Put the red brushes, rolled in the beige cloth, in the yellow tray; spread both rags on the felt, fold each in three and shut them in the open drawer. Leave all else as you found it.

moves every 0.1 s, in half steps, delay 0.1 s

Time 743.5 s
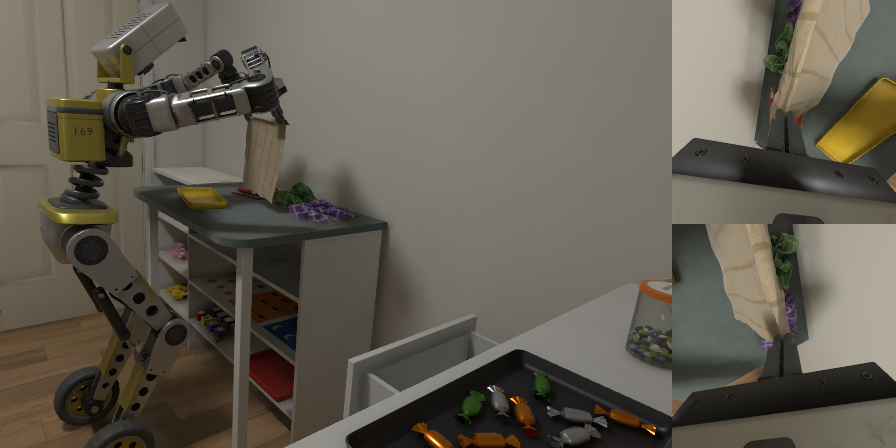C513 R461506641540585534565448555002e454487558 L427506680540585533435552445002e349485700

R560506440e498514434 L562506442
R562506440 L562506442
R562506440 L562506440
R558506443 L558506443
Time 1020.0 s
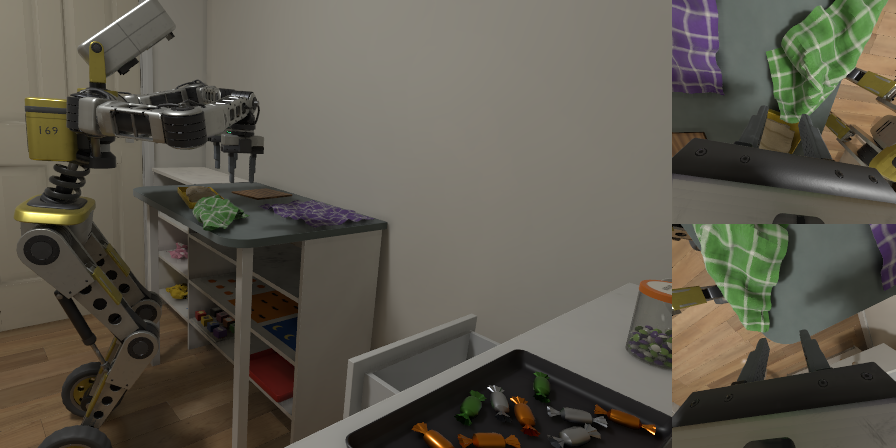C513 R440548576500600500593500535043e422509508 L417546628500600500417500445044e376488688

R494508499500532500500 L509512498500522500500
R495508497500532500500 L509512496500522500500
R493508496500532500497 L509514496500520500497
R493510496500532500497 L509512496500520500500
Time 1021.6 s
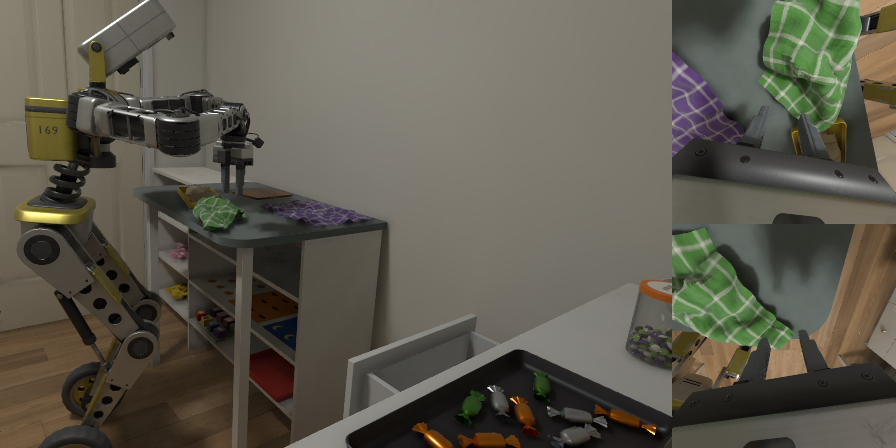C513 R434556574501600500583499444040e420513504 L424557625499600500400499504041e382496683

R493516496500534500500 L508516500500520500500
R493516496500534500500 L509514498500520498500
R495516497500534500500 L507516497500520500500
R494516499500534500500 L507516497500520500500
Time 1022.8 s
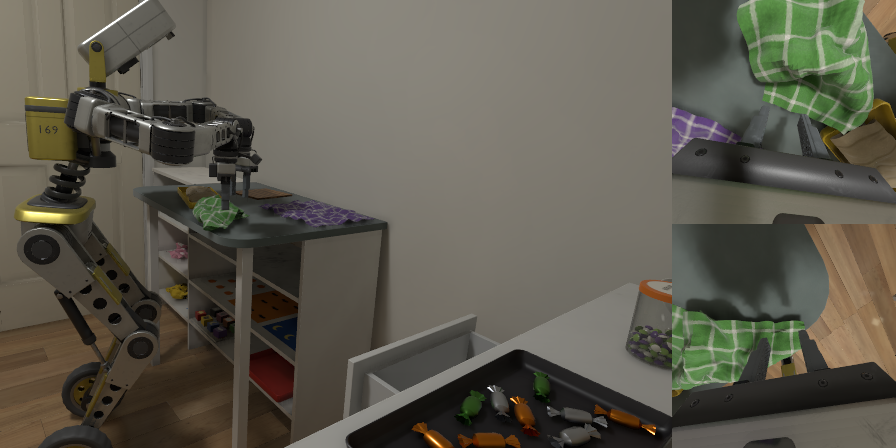C513 R429567572500600500521500402040e417518501 L429567624499600500411499546041e384503680

R492514498500532500500 L506514499500518498500
R497510497500520500500 L504510499500512500500
hold
R500500500 L500500500500500500500
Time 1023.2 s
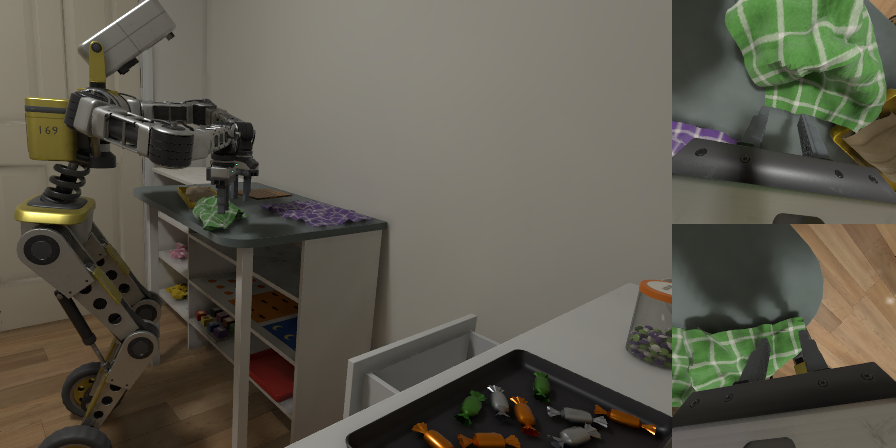C513 R428569572500600500503500400040e417520501 L430570623499600500417499556041e385504679

hold
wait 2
L500498500
hold
L500498500
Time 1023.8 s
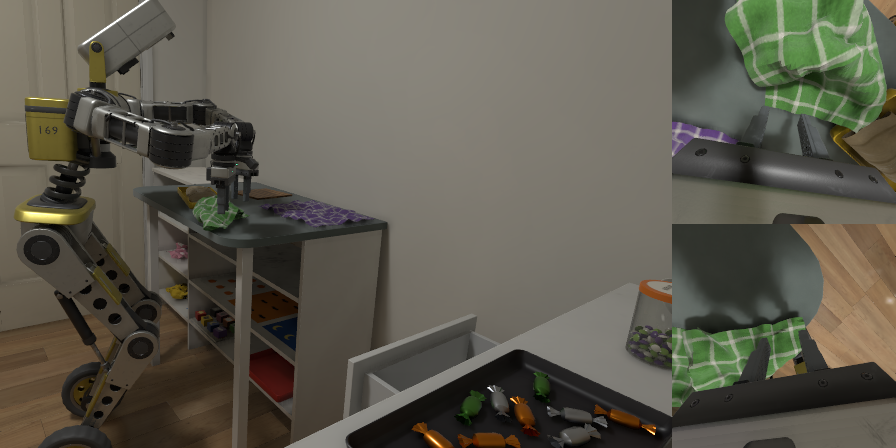C513 R428569572500600500503500400040e417520501 L430570624500600500417500556041e385504679

hold
hold
hold
R502538498e498506500 L502536498
R502570498 L502568498500502498500
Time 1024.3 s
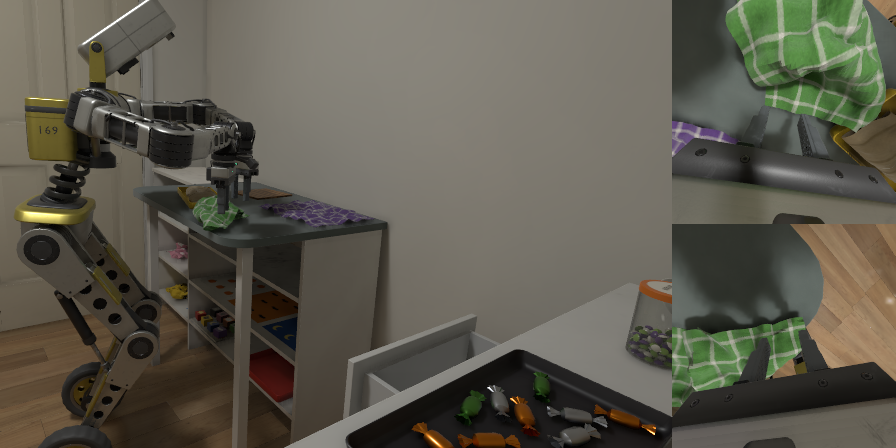C513 R428570572501600500504500400040e417520501 L430570624500600500417500556041e385504679

R502568498 L502568498
R500542500 L500542498
R500518500502500500497 L500520500
R500506500502500500496
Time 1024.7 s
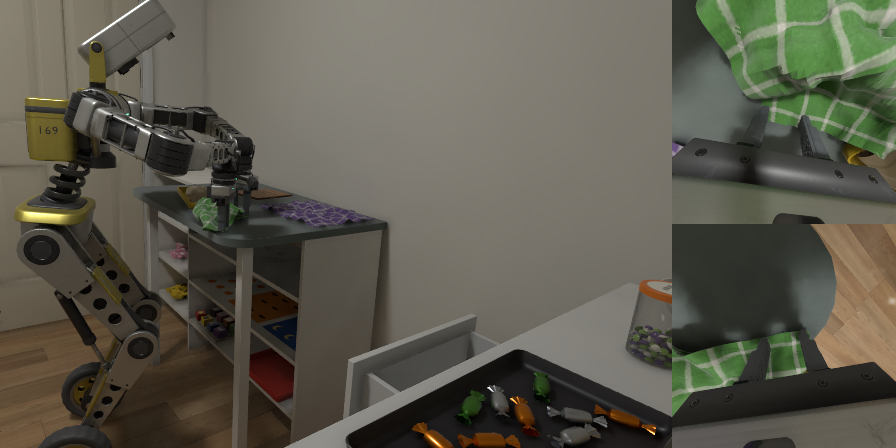C513 R428582571500600500504500400038e416523501 L430582623500600500417500556041e386510677

L500500500500500500497
R500500500500500500503 L500498500500500500509
hold
hold
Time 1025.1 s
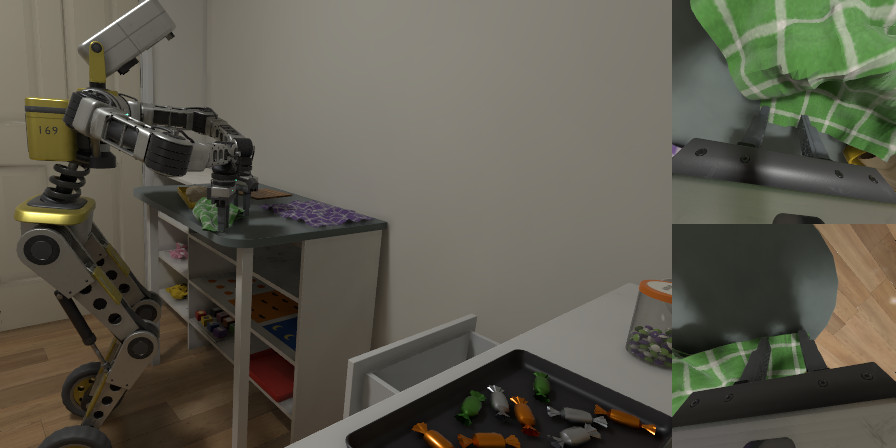C513 R429582571500600500503500400039e415524500 L430582623500600500417500556040e386511677

hold
L500502500
R500502500 L500504500
R500504500 L500506500
R500504500 L500506500
R500504500 L500508500
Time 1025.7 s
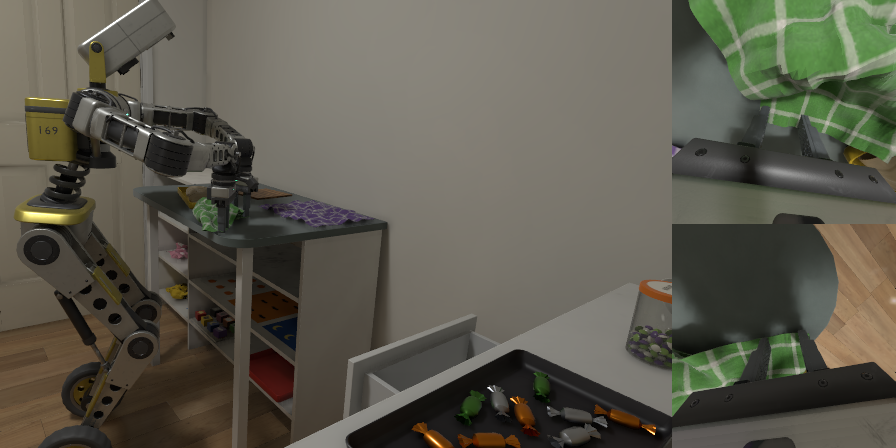C513 R429582571500600500503500400039e415524500 L430582623500600500417500556040e386511677

R500506500
hold
hold
R500506500500500500490 L500506500500500502490
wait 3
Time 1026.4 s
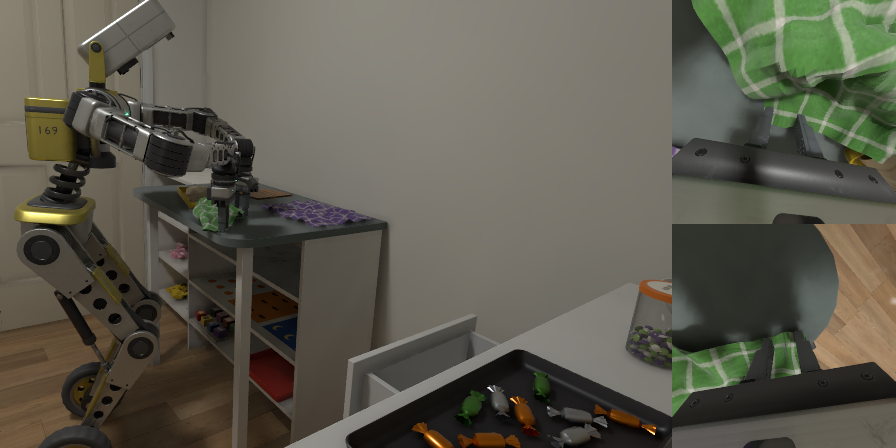C513 R429582571500600501504501400030e415524500 L430583623500600500417500557030e386511677

R500504500498500502490 L500506502500500500490
R500506500
R500506500500500500500 L500508502500500500497
hold
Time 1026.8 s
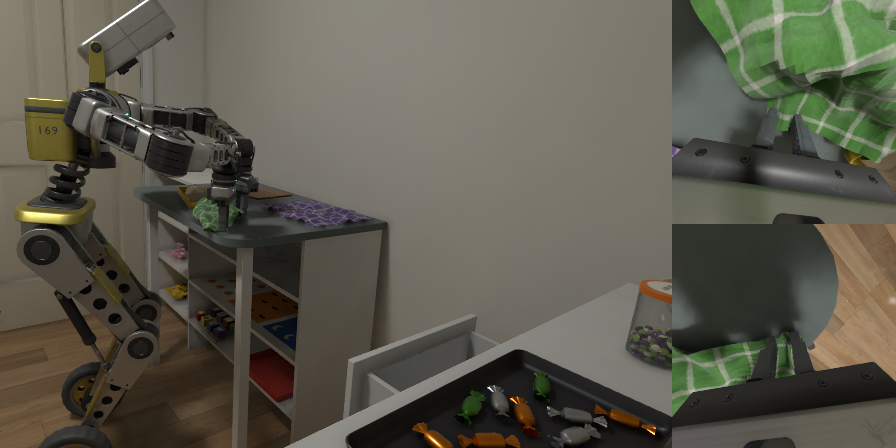C513 R429582571500600500503500400020e416524501 L430583623500600500418500557021e386511677

hold
hold
R500506500500500500490 L500508502500498500491
hold
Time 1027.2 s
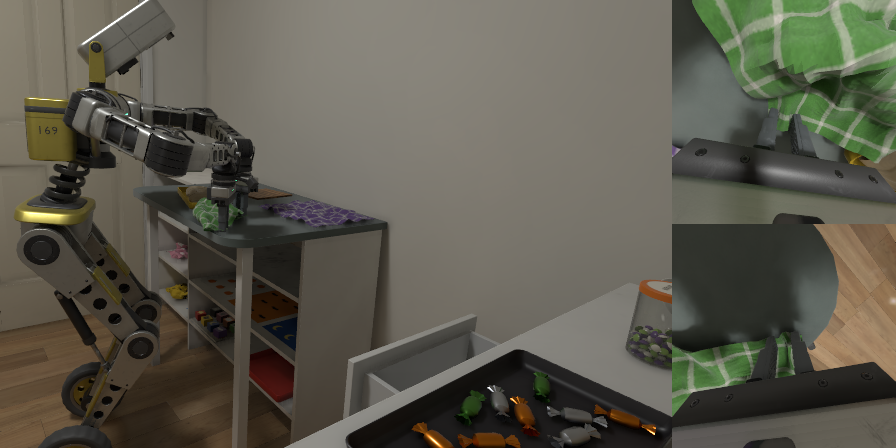C513 R429582571500600500503500400020e416524501 L430583623500600500417500556009e385511677

hold
R500508500500500502497 L500506500
hold
R500506500500500502503 L500508500
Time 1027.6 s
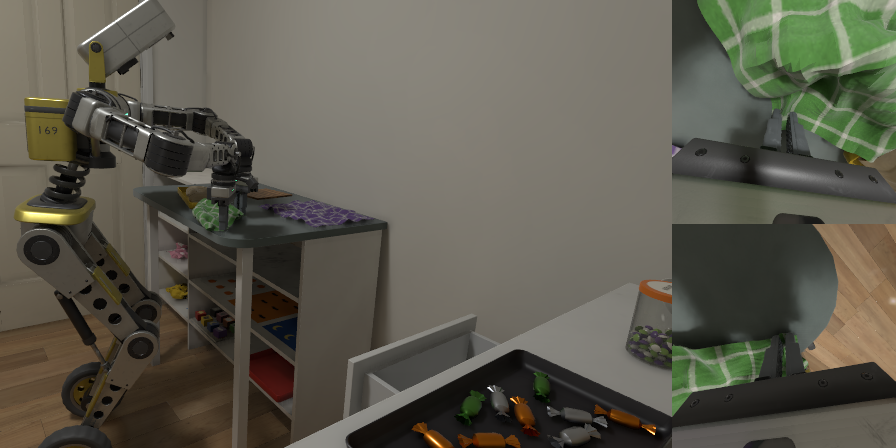C513 R429582571500600500503500400007e416524501 L430582623501600500417501556009e385511677

R500506500500500500495 L500508500500500502495
R500506500500500500495
L500506500
hold
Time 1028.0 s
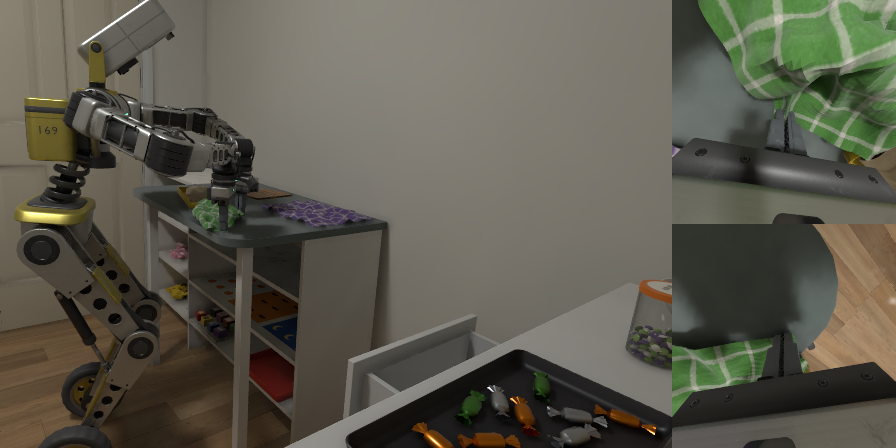C513 R429582571500600500503500400002e416524501 L430583623500600500417500556003e385511677

hold
L500508500500500500490
R500504500
hold
R500506500
hold
hold
hold
hold
hold
hold
L500506500
R500504500
L500508500
R500506500
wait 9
R500504500 L500506500
hold
R500506500 L500508500
hold
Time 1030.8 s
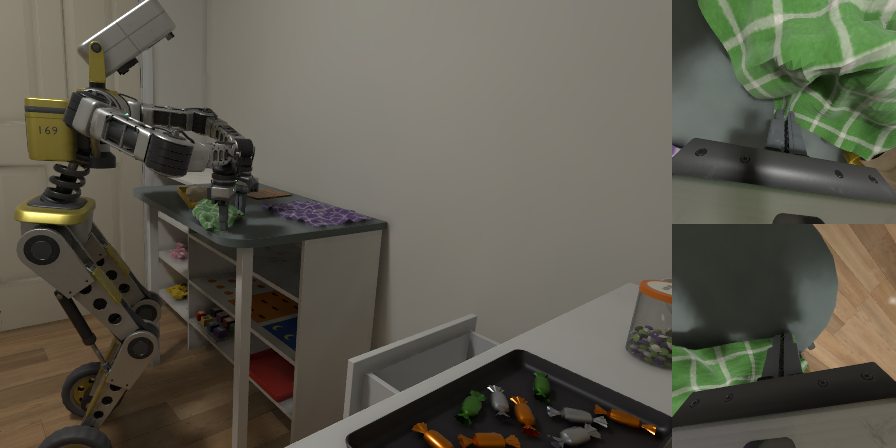C513 R429582571500600500503500400002e416524501 L430583623500600500417500556003e385511677

hold
hold
hold
hold
hold
hold
hold
hold
L500506500
R500504500
L500508500
R500506500
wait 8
R502486500500498500500 L495488503500492500500
R506468499500494500500 L493470505502484500500
R508458500500494500500 L493458505502480500500
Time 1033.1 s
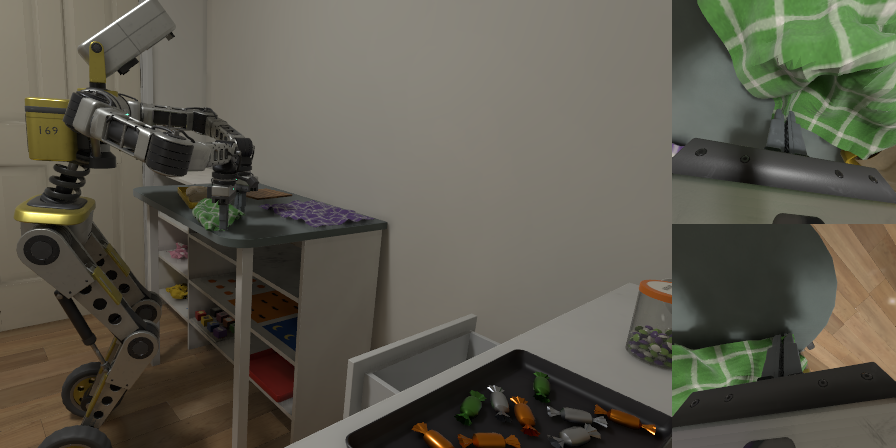C513 R429581571500600500504500400002e416524501 L430581624500600500415500553003e385511678

R509456498500492500500 L491456502500478500500
R515454499502488498500 L487454503500474498500
R516452500503486497500 L485454505501470496500
R518452500503486495500 L483454504503470497500
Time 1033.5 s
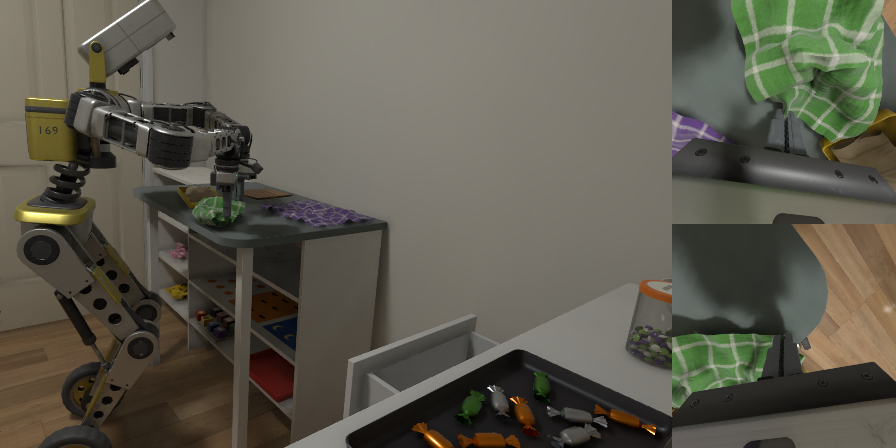C513 R432571571501600501512501401002e416520500 L427571624501600501407501537003e384506680

R521452498503484495500 L483454504503470497500e492466510
R521452498503484497500 L483454504501468496500e492466508
R520452500501484496500 L483454504501468496500
R520452500501484494500 L483454504501470496500
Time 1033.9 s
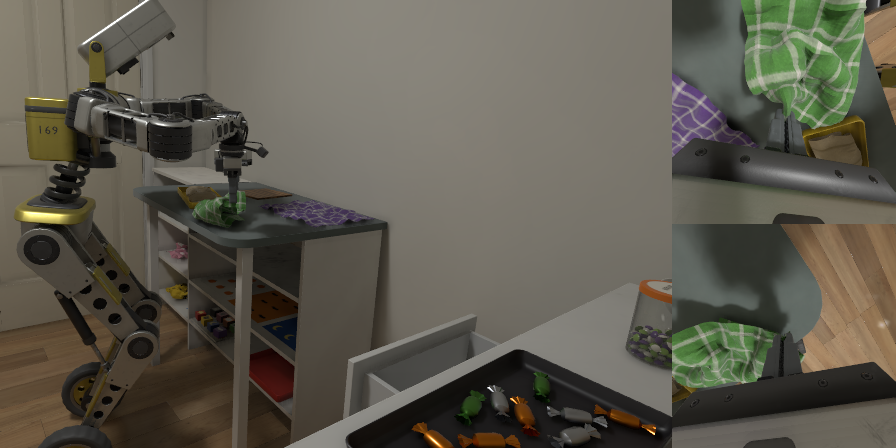C513 R436560571504600503523502403002e417516500 L424561625504600503401504515003e382499683

R520452500503484495500 L483454504503470497500
R521452498503484495500 L483454504503468497500
R520450500503484495500 L483452504503468497500
R518440500504484493500 L479444502501470494500
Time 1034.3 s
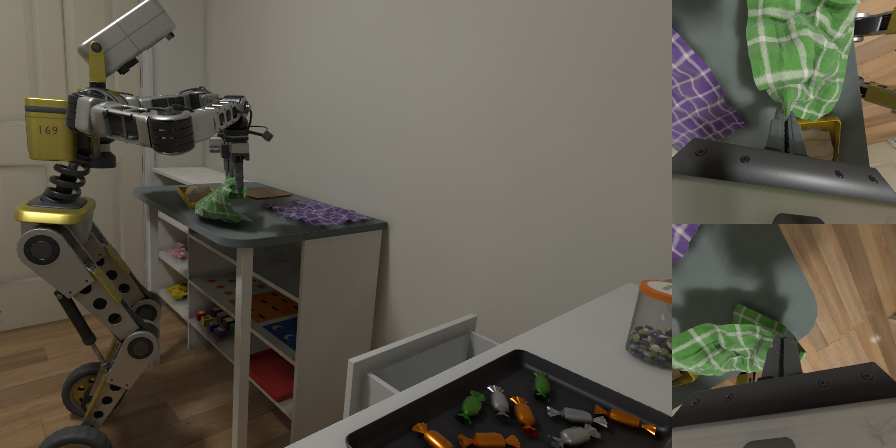C513 R440550571507600506535503406002e417512500 L420551626506600505401507492003e380493685

R516432500504484491500 L474436496502472492500e485456503
R515426499505484489500e500466500 L471432494502472490500e484450500
R516426500505484489500 L471430494502472490500e482450498
R517426498505484489500 L472430496502472492500
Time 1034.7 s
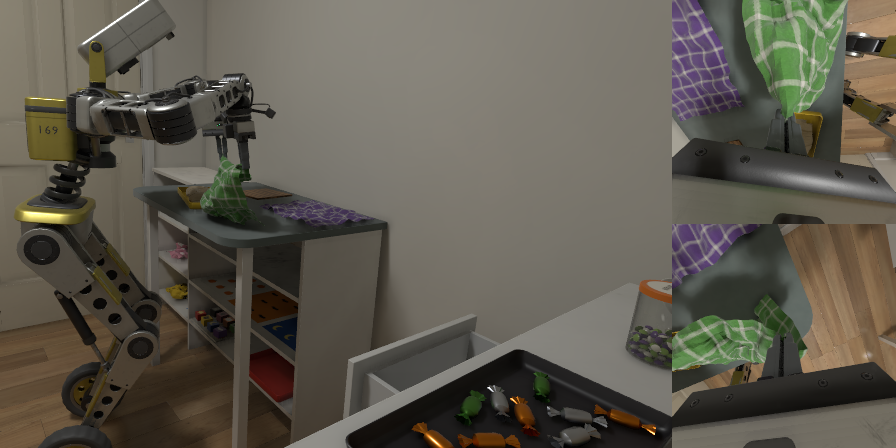C513 R443537571512599510545504411002e418506500 L415539626510599508404512474003e377485685

R516428500504484491500 L473430494502472492500
R516426500505484489500e499466504 L471430494502472490500
R515426499503482488500e496456501 L471432494502472490500
R515424499505482489500e495458503 L471432494500472492500
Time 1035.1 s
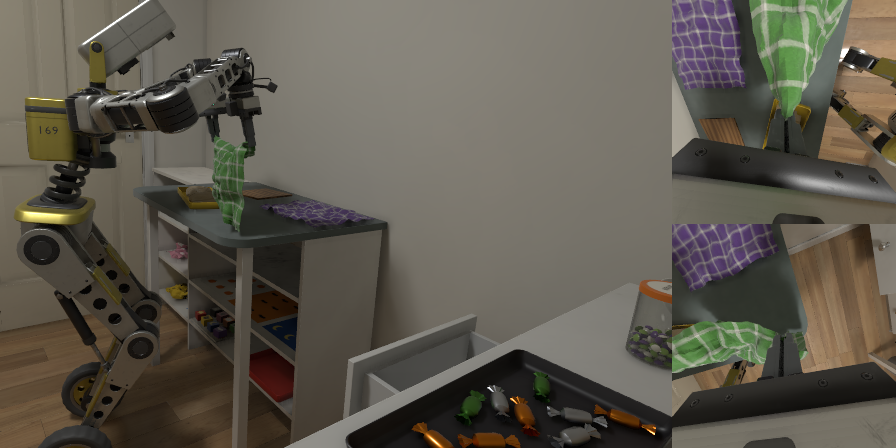C513 R447519571520597516557502418002e418500501 L408522624516598513414520453003e373475684

R514432501504484491500 L475436494502474492500
R510458500 L484460499501484494500
R504484499501498496500 L494486499
R502500500500500498500
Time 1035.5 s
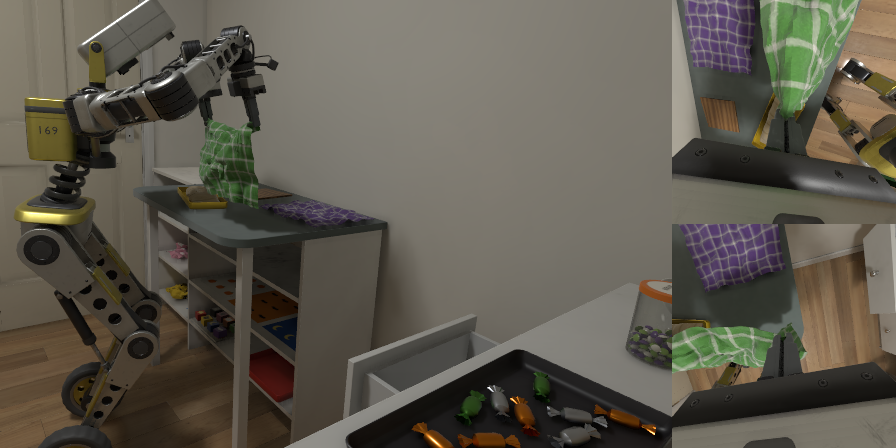C513 R449507571523595520564501423002e417493502 L404511623519597516423525441003e369467682

R500502500
L500500500
hold
hold
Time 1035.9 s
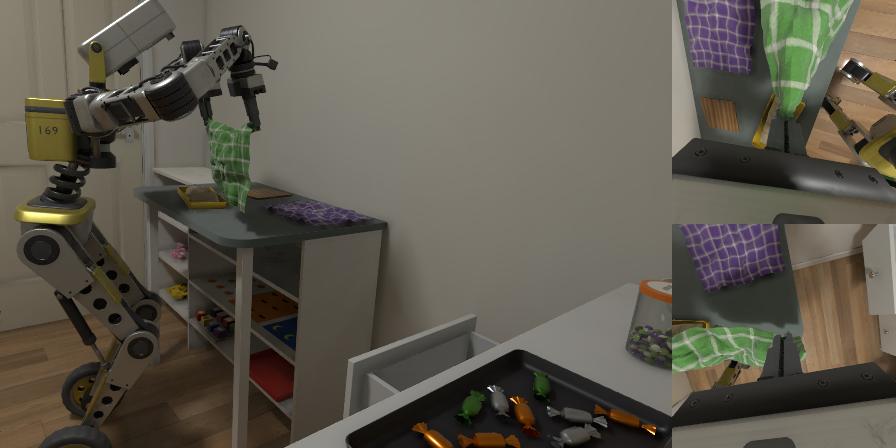C513 R449508571524595520564500423002e417494502 L404512623519597516423524441003e369467682

hold
hold
hold
hold
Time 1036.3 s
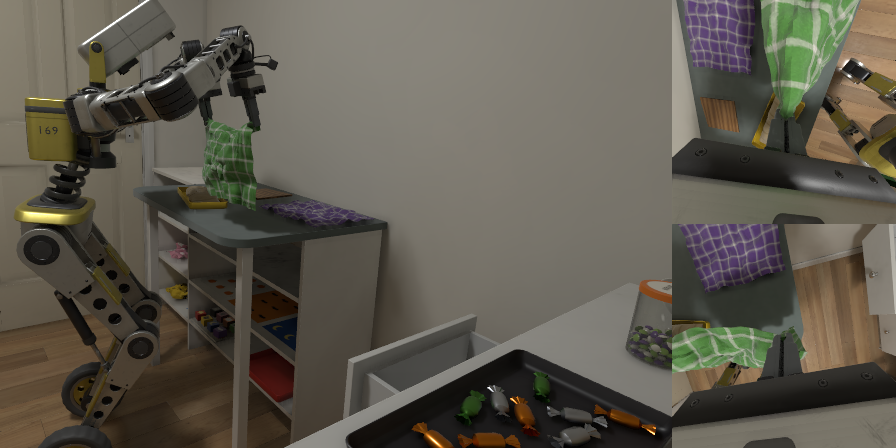C513 R449508571524595520564500423002e417494502 L404511623519597516423524441003e369467682

hold
hold
hold
hold
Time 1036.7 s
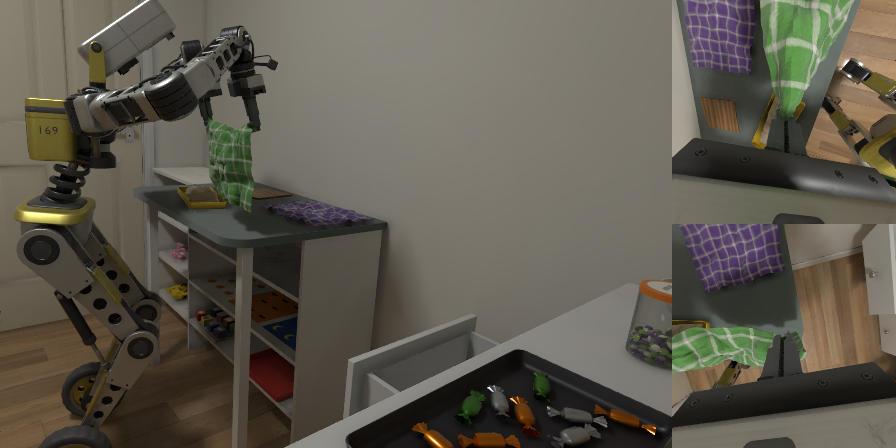C513 R450508571524595520564500423002e417494502 L404512623519597516423524441003e369467682

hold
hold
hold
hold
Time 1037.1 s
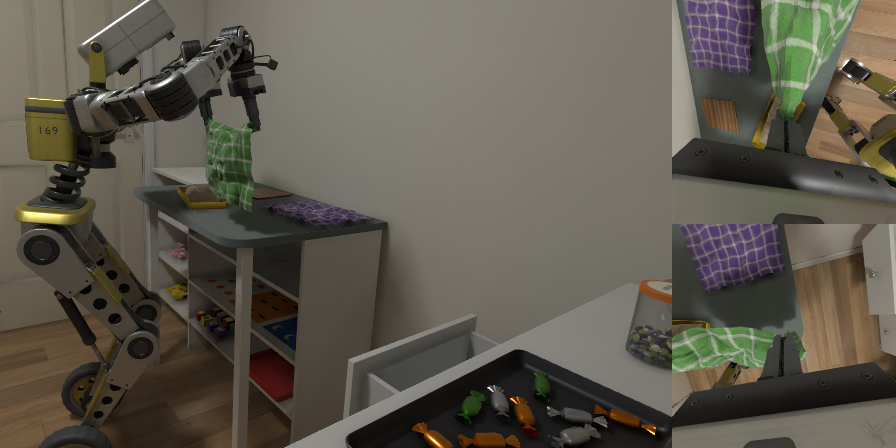C513 R450508571524595520564500423002e417494502 L404512623519597516423524441003e369467682

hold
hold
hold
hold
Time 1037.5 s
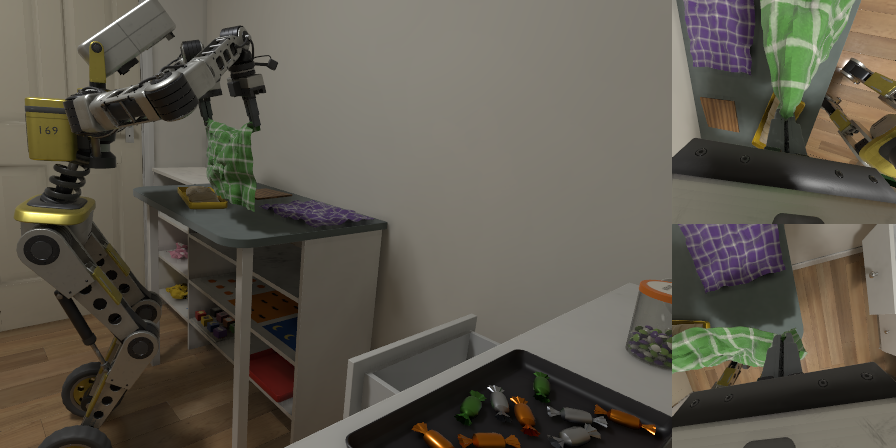C513 R450508571524595520564500423002e417494502 L404512623519597516423524441003e369467682

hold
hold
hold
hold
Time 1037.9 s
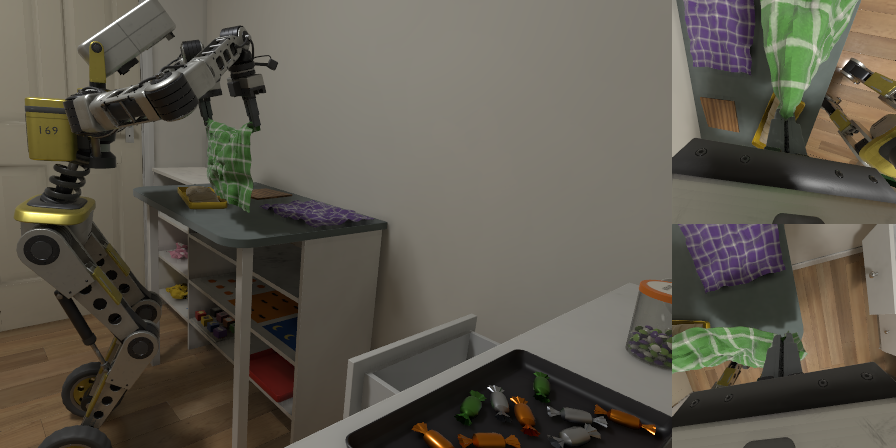C513 R449508571524595520564500423002e417494502 L404512623519597516423524441003e369467682

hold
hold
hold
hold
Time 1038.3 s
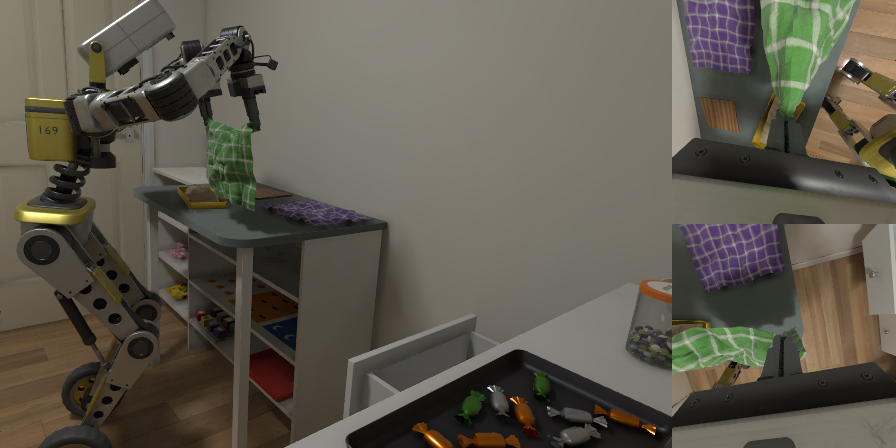C513 R449508571524595520564500423002e417494502 L404512623519597516423524441003e369467682

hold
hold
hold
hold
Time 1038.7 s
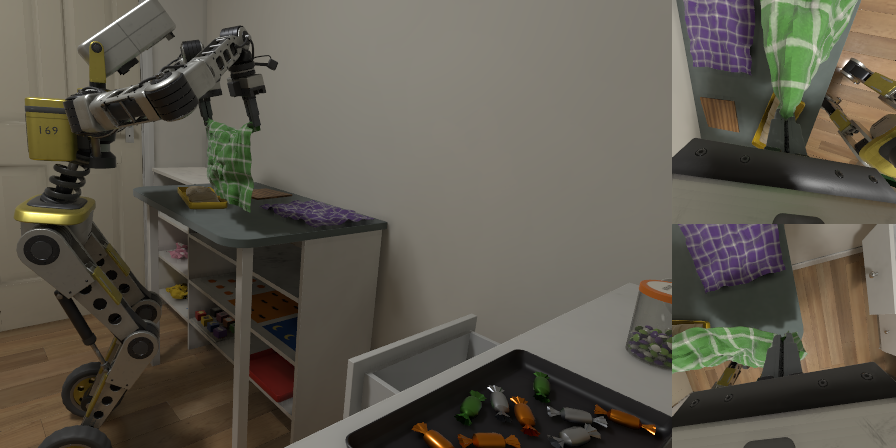C513 R449508571524595520564500423002e417494502 L404512623519597516423524441003e369467682

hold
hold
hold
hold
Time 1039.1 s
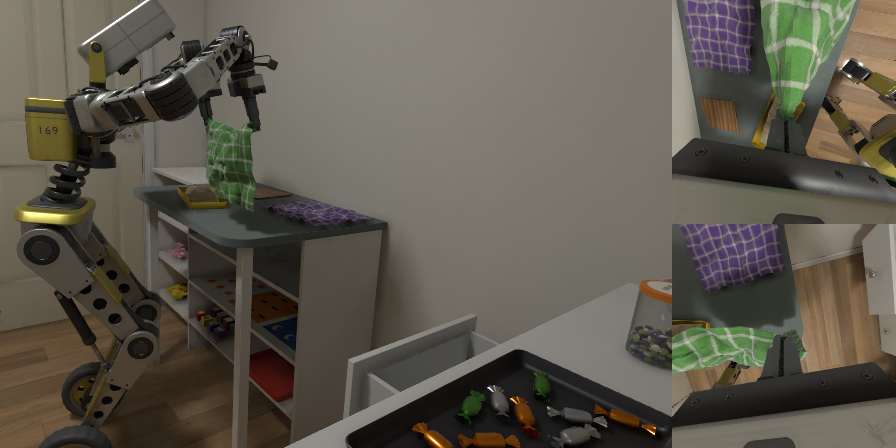C513 R450508571524595520564500423002e417494502 L404512623519597516423524441003e369467682

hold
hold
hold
R490504488492500508500e497490497 L488506489492498508500
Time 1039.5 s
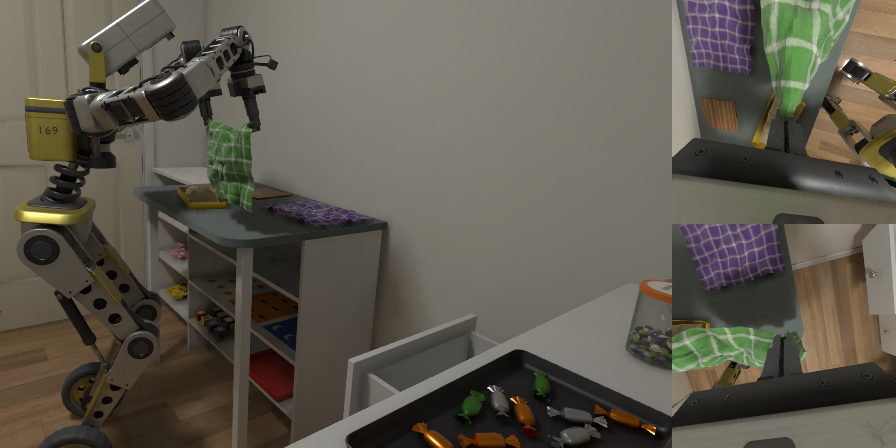C513 R450508571524595520564500423002e417494502 L404512623519597516423524441003e369467682

R481510475485500519500e494478499 L478510479485496519500
R476512470483500523500e492474498 L473512476483496523500
R476512468481498522500e492476498 L473514476481498522500
R476510468481498522500e494478501 L471514475481498522500
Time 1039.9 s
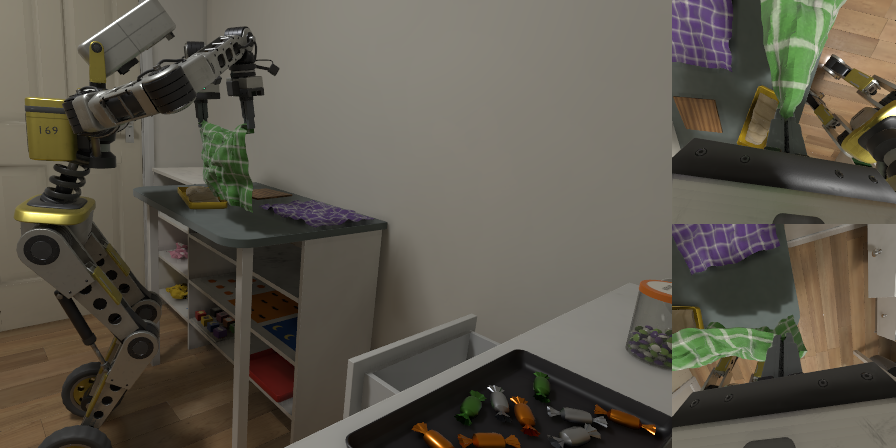C513 R446510566511599510564500423002e416490501 L399514619506600506422509438003e371469682

R476510470481500522500e494480501 L471512475481496522500
R476510470481500520500e494480501 L473512474481496522500
R474510470483500521500e491478496 L471510473481498520500
R465508466486500515500e482482482 L462510467485498519500
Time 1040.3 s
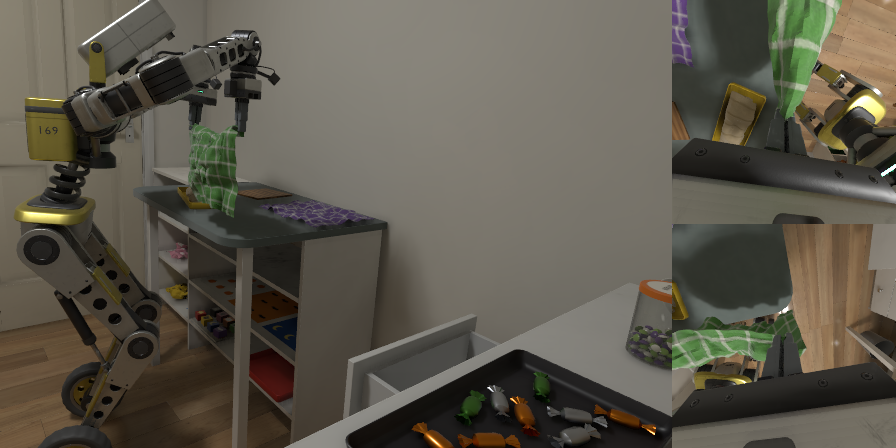C513 R440512559496600496564500423002e415486501 L393516614490599492424487436003e373474684

R456506460492500510500e472488467 L453510461488500516500
R448506456494500509500e468492460 L448508458489500512500
R448506458494500507500e465492462 L448506458489500512500
R450506458494500507500e463490463 L450508458489500512500
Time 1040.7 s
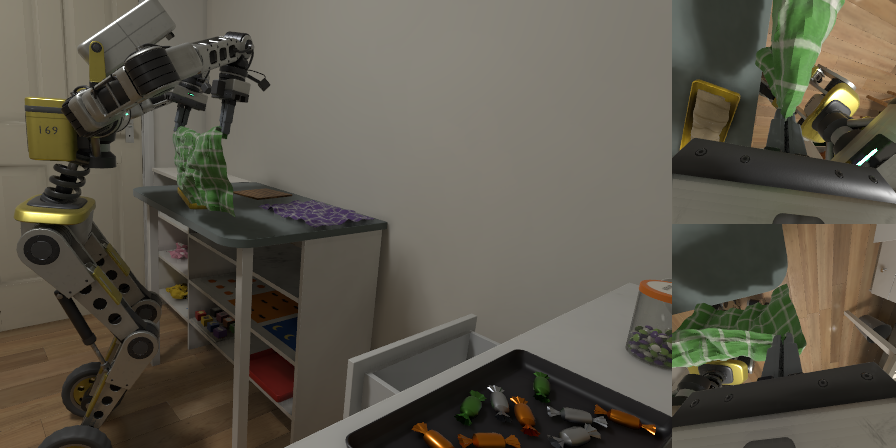C513 R432513552488599491564500423002e409483495 L385518607481597484426475438003e375477683

R453508461494500507500e465492466 L453510461491500512500
R471522475e475496476 L469524475494500509500
R490540492e490506488 L488542491
R500548500 L500550500
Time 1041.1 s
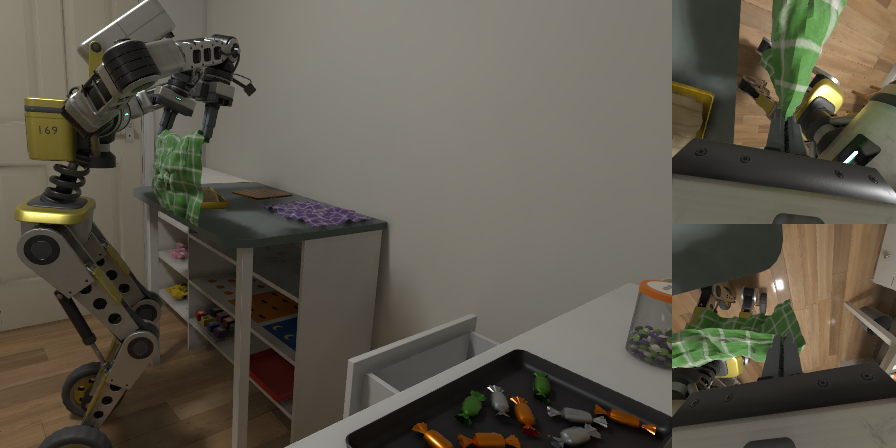C513 R423517544484598487564500423002e402481488 L375522599473594478428466439003e377478681

R500550500 L502550500
R500550500 L502550500
R502546500 L500548502
R500528500 L500530502
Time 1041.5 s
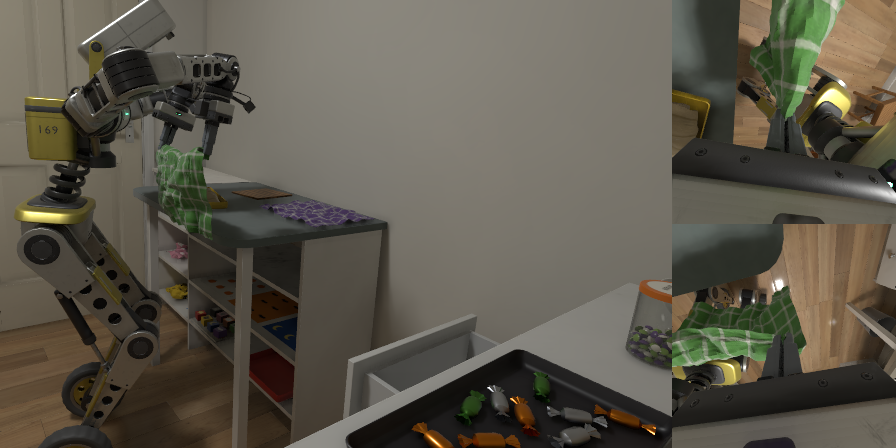C513 R423528544484598487564500423002e402485486 L376533599473594478428465439003e379484682

L500510500
hold
hold
hold
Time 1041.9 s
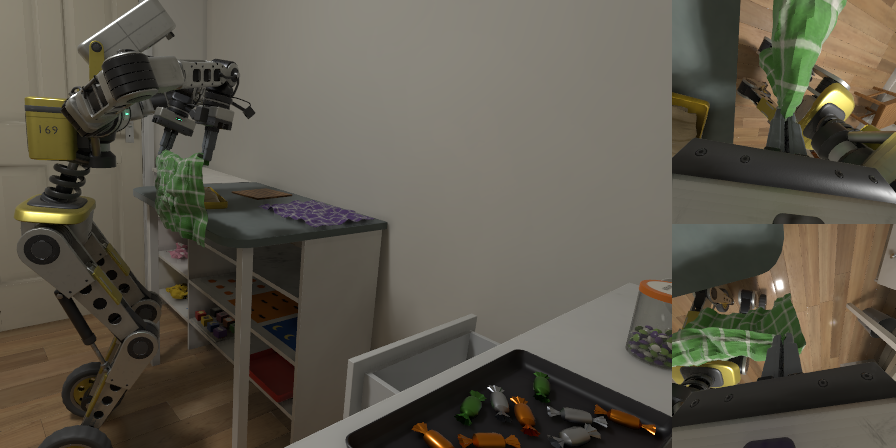C513 R423530544484598487564500423002e402486486 L376536599473594478428465439003e379486682

hold
R502500500
hold
hold
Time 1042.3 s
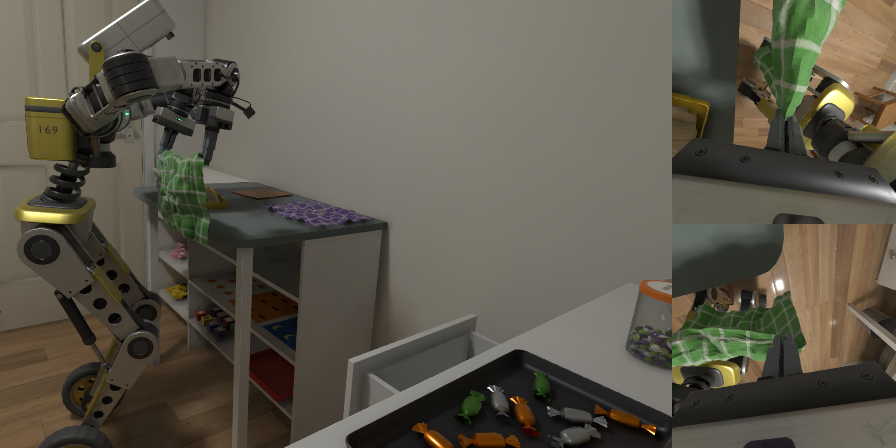C513 R423530544484598487564500423002e403486486 L376536599473594478428465439003e379486682

hold
hold
hold
hold
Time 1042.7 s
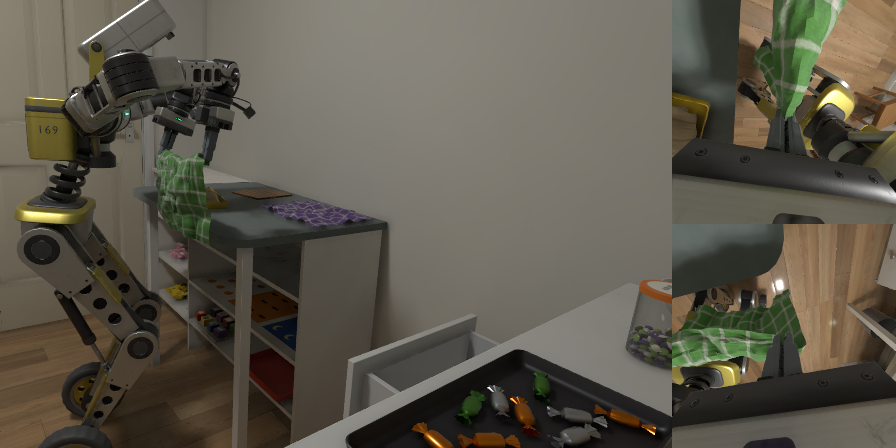C513 R423530544484598487564500423002e403486486 L376536599473594478428465439003e379486682

R500498500
hold
hold
hold
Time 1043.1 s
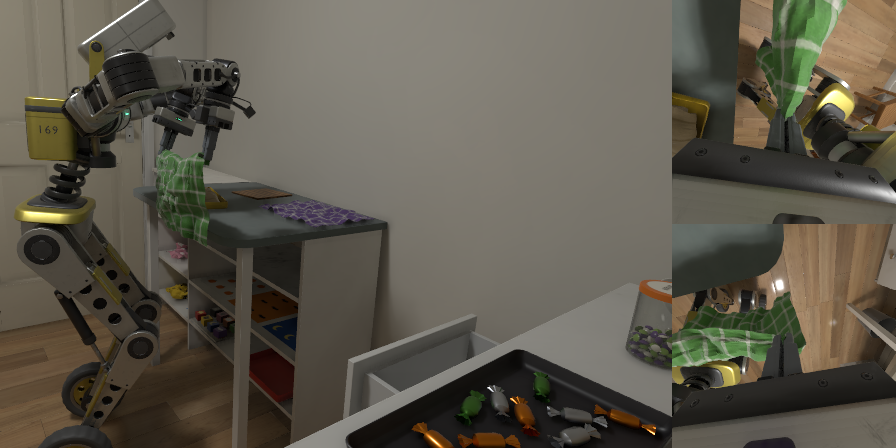C513 R423530544484598487564500423002e403486486 L376536599473594478428465439003e379486682

hold
hold
hold
hold
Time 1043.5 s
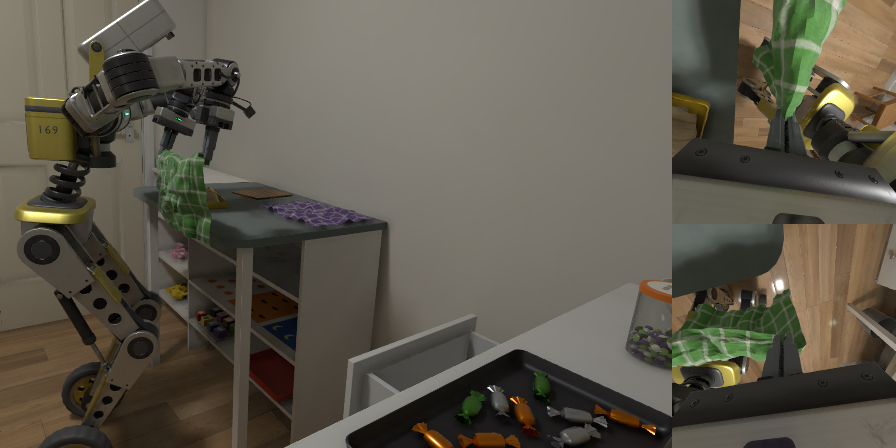C513 R423530544484598487564500423002e403486486 L376536599473594478428465439003e379486682

hold
hold
R520512521502500498500 L520510519506500493500e492492508
R542522542505500495500 L538520539509500488500e486494515
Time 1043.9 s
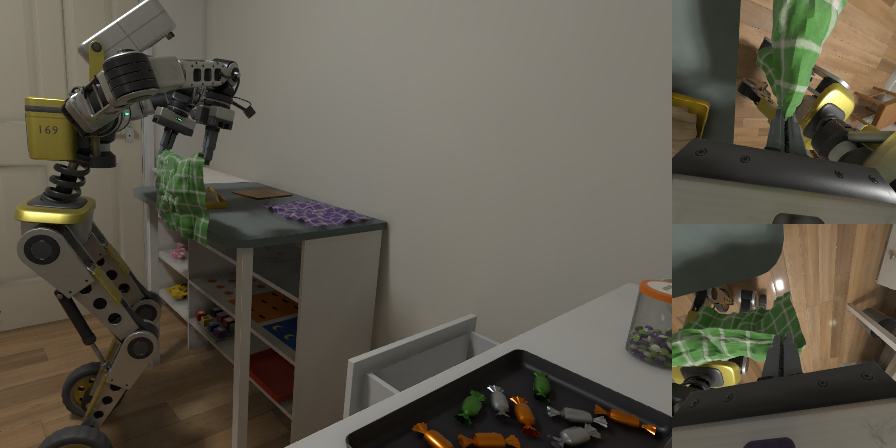C513 R424530544484598487564500423002e403486486 L376536599474594478428466439003e379486682

R552526550506500491500 L548524550512500484500e485496519
R550526550506500489500 L549524548512502484500e488498516
R549526548506500489500 L547522545514502485500
R548526550508500492500 L545524545514500485500
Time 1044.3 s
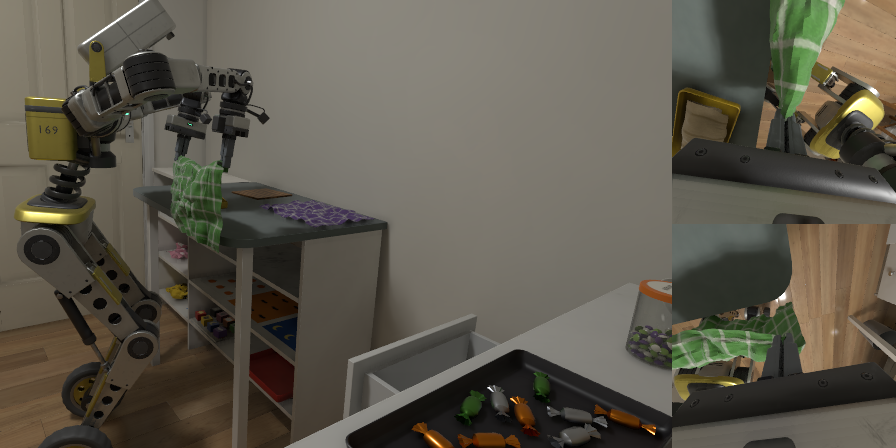C513 R434536555490599492564500423002e409485493 L386541609484598487425479438003e377485686

R545532547508500492500e522498531 L543530544512500484500
R542540540508500490500 L540536540512500482500
R541542538508500490500 L539540537514500483500
R541544538508500490500 L537540537514500483500
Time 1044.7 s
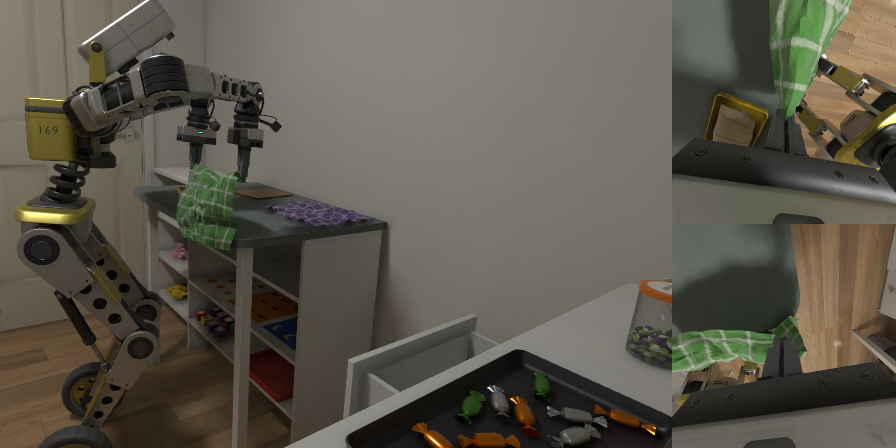C513 R444543564497600497564500423002e414485500 L395548618496600496423494436003e375486689

R538544539508500490500 L537540537514500483500
R538542539508500490500 L537538537514500483500
R538542539508500490500 L537538535514500485500
R539542537508500490500 L537538537514500485500e502506498
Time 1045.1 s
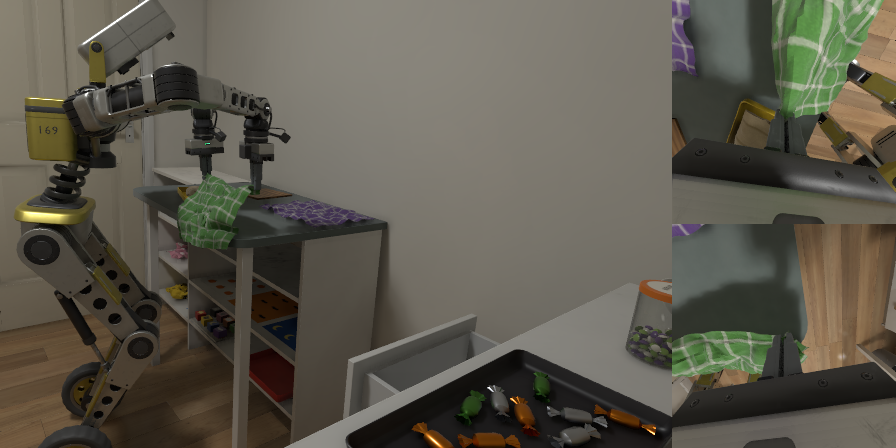C513 R452552573504600503564500423002e418489506 L403556626508599506423510437003e375488689

R539540537506500491500 L537534537511500488500e500504502
R541536538505500495500 L537530535506500491500
R541534538503500497500 L538528533504500493500
R539534535503500497500e517514543 L538528533506500493500
